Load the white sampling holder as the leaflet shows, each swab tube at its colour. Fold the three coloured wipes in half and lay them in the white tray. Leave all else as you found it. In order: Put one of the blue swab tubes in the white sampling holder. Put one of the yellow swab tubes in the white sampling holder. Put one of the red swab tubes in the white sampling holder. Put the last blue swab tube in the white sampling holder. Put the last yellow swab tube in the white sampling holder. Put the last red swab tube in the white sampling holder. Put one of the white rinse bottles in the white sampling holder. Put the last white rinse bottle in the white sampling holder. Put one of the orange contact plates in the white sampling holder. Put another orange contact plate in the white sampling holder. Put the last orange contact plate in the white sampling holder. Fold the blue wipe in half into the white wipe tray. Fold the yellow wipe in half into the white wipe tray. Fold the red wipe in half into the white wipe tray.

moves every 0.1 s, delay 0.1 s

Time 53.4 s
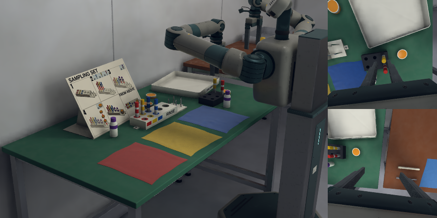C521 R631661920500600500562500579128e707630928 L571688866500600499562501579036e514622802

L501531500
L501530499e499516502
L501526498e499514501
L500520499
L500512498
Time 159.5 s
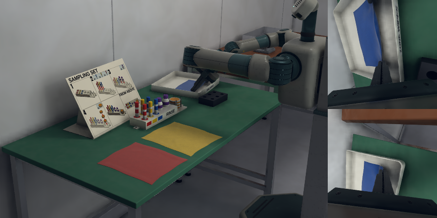C521 R566718929449582526573557462003e682650930 L542718883449582527573557462002e537642792

hold
hold
R501499499500500501516 L500499499500500500516
hold
hold
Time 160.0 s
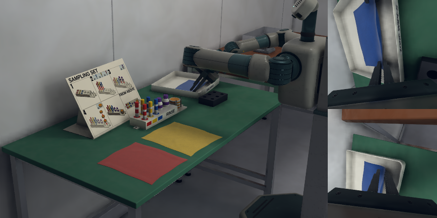C521 R566718929449582526573557462019e682650930 L542718883449582526573557462018e537642792

R500498499
R501496498 L502496498
R504492497 L504492497
R506488496 L507488496
R508485495500500499500 L508485495
R509484495 L508484494
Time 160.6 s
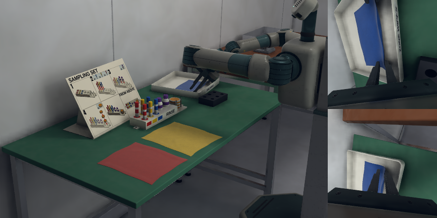C521 R567717928449582526572558462019e683649931 L543716882449582527573557462018e537641792

R508483495500500498500 L508483494499499498500
R508480495499500496505 L508481495498500496505
R507477495497500494500e494480500 L507477495497500494500
R507472495495500491509e490476499 L507472495496500491504e499492498
R507468495494500489500 L507468495494500489500e499481496
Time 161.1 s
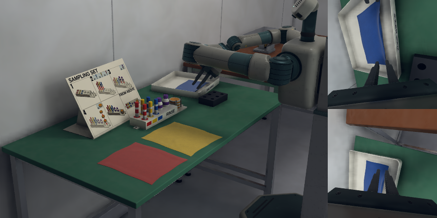C521 R570709927452584525575554461019e684645931 L546709881452584525575554461023e536637791

R507464494494500487513 L507465495494500487504
R508463495494500486500 L507463495493500487500
R508465494494500487503 L508465495494500487500
R507468495494500488500 L507469496494500489500
R505474495495500491500 L506474496496500491504
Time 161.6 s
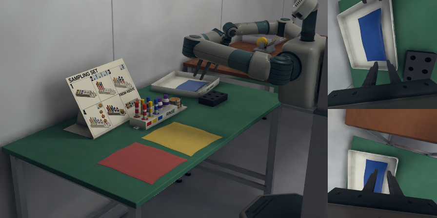C521 R573696925467593517582537457035e679633930 L549695879468593517583536457032e536629790

R504479497497500493500 L505480497496500493500
R503487498498500495500 L503487497498500495500
R502492498
R501497498 L501497498
hold
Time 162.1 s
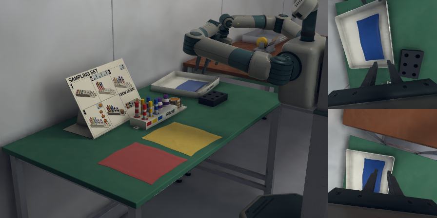C521 R575688924477597512586526455035e674628928 L551688878477597512586526455036e537626790

hold
B500503500
B500511500
B499523500
B499535500
B498546501
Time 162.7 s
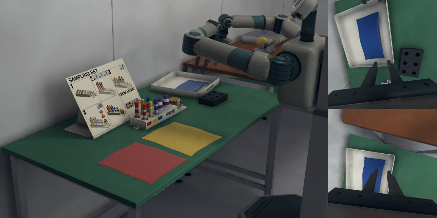C521 R573688921477597511586526455035e671628925 L549688875477597512586526455036e534626786

B498555501
B498561501
B498565500
B498567500
B498566501
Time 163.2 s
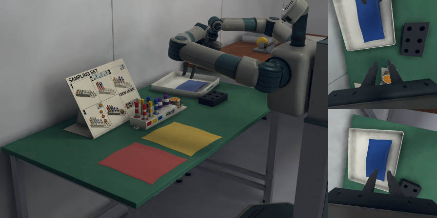C521 R554688896477597512586526456035e654628901 L530688851477597512586526456036e517626762

B497562501
B497556501
B498548501
B499538501
B499527500
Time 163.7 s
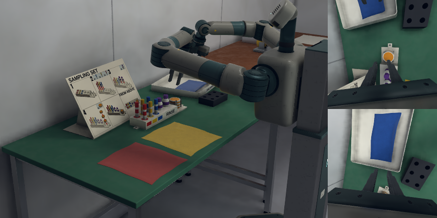C521 R535687870477597512586526456035e635628876 L512687825477597512586526456036e499626737

B500515500
hold
hold
hold
hold
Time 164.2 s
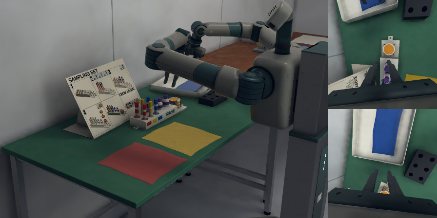C521 R531688865477597512586526456035e630628870 L507688819477597512586526456036e494626731

hold
R500498490500500499500 L500499491500500499500
R502498483499501498503 L501499483499501499503
R504498470499502497500 L501498471499502497500
R505497458498502497506 L501497461498503496500
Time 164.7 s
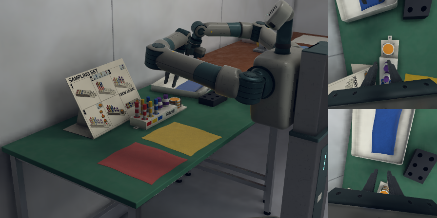C521 R531688862478597511586524455035e629628869 L508688816478597511586525455039e492626727

R506497445497503495500 L500497449497503495500
R507496436497503494508 L501498440496503494504
R508496431496504493500 L501498434496504494500
R508496428496504493503 L502497431496504493503e479502445
R508496428496504493500 L502497431496504493500e482502445
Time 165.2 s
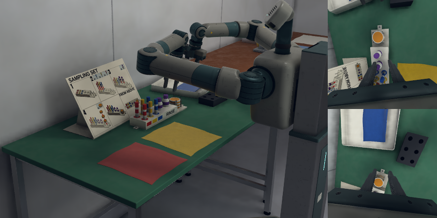C521 R533687841485598508585517451043e622625867 L507687797485598509585518451043e484627713

R508496428496504493500e464490482 L502497431495504493500e483502442
R509497429496504493500e462491480 L502497432495504493500
R509497430496504494504e463491479 L502497432495504493504
R508499432496504494500e463494478 L502499435496504494500
R507501434496503495500e463496477 L501502437496504494500
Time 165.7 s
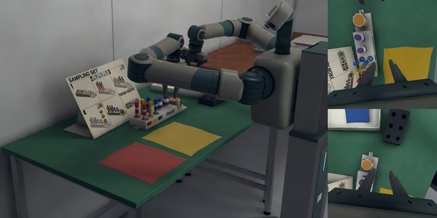C521 R536686811495600504583507445050e607621860 L508686768494600504583507445050e477628688

R507505436497503496500 L501506439497503496500
R506509437498503497500 L500509441497503497500
R506513437499503499500 L501514440498503498500
R505516436499504500500 L500516440499504499500
R505518436499504500500 L500518439
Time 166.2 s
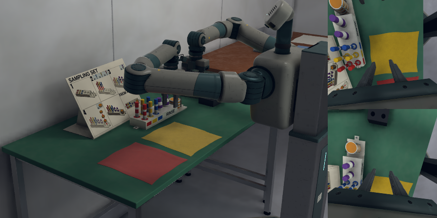C521 R538688784500600501581500441050e591619849 L507689743500600501581501441050e476631664

R505519437 L500519441499503500500
R504523444499503500500 L501524447499503500500
R504528453 L501528456499503500500
R503533467e478518478 L501533469
R503534479 L501534480
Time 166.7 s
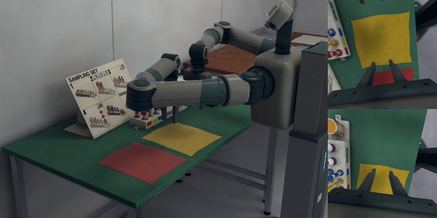C521 R539698759500600500578500437050e575623835 L506699719500600501578500437050e480638638

R502530490 L501530490
R502523496 L502523496
R501513499 L502512499
L502505500
hold
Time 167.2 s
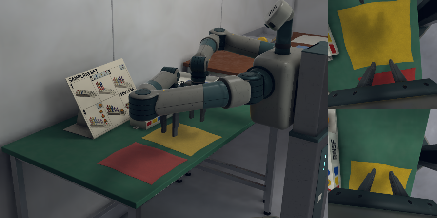C521 R539709753500600500577500437050e571630831 L506710714500600500577500437050e483644632

hold
hold
R501499500500501500500
hold
L501499501
R502499500 L501499502
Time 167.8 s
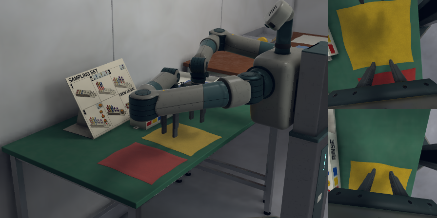C521 R539710753500600500577500436050e571630831 L506711714500600500577500437050e483644632

hold
hold
hold
R500505500 L502504500
R500512501 L501510500
R499519501500499500500 L501517499e501506500
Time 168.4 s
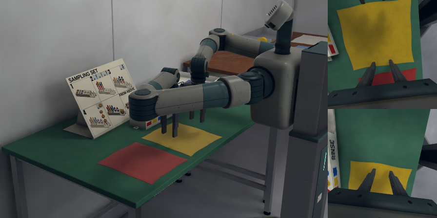C521 R539710753500600500577500436050e571630831 L506711714500600500577500437050e482645633

R499523501 L500520499e501507501
R500523501 L500520500
R500521501500500501500 L500519500
R500515501 L500514500
R501512501 L501511500
